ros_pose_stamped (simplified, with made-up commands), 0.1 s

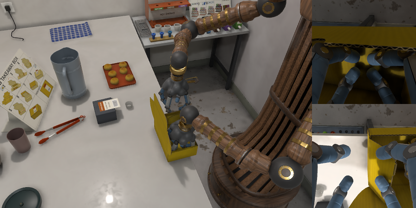R 587 -127 884, 5 0 -100, 69 72 4, 71, tips 0 -46 179, 41 1 177, 0 45 178, -45 0 179. L 607 34 766, 5 -23 -97, -70 69 -20, 25, tips 0 21 169, 23 0 173, 0 -23 173, -23 -2 171. Base. Camera 919 797 1836, -18 -70 -69, -97 25 0
right_pose: {position: {x: 0.5873, y: -0.1273, z: 0.8838}, orientation: {x: 0.371, y: 0.928, z: 0.010, w: 0.023}}
right_gripper: {position: 0.0708}
right_thumb: {thumb_x: 0.0000, thumb_y: -0.0455, thumb_z: 0.1790}
right_index: {index_x: 0.0413, index_y: 0.0007, index_z: 0.1773}
right_middle: {middle_x: -0.0001, middle_y: 0.0449, middle_z: 0.1784}
right_ring: {ring_x: -0.0447, ring_y: 0.0004, ring_z: 0.1787}
left_pose: {position: {x: 0.6067, y: 0.0339, z: 0.7658}, orientation: {x: 0.377, y: -0.919, z: 0.116, w: 0.023}}
left_gripper: {position: 0.0250}
left_thumb: {thumb_x: 0.0000, thumb_y: 0.0211, thumb_z: 0.1693}
left_index: {index_x: 0.0233, index_y: 0.0000, index_z: 0.1731}
left_middle: {middle_x: 0.0001, middle_y: -0.0235, middle_z: 0.1732}
left_ring: {ring_x: -0.0227, ring_y: -0.0020, ring_z: 0.1715}
base: {forward: 0.0000, left: 0.0000, turn_left: 0.000}

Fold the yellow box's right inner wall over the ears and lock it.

right_pose: {position: {x: 0.5872, y: -0.1267, z: 0.8821}, orientation: {x: 0.371, y: 0.928, z: 0.010, w: 0.023}}
right_gripper: {position: 0.0707}
right_thumb: {thumb_x: 0.0000, thumb_y: -0.0457, thumb_z: 0.1790}
right_index: {index_x: 0.0473, index_y: 0.0027, index_z: 0.1793}
right_middle: {middle_x: 0.0000, middle_y: 0.0452, middle_z: 0.1785}
right_ring: {ring_x: -0.0449, ring_y: 0.0000, ring_z: 0.1788}
left_pose: {position: {x: 0.6061, y: 0.0312, z: 0.7611}, orientation: {x: 0.385, y: -0.915, z: 0.120, w: 0.023}}
left_gripper: {position: 0.0439}
left_thumb: {thumb_x: 0.0000, thumb_y: 0.0341, thumb_z: 0.1773}
left_index: {index_x: 0.0313, index_y: 0.0000, index_z: 0.1761}
left_middle: {middle_x: 0.0001, middle_y: -0.0315, middle_z: 0.1762}
left_ring: {ring_x: -0.0317, ring_y: 0.0000, ring_z: 0.1764}
base: {forward: -0.0001, left: -0.0001, turn_left: 0.000}
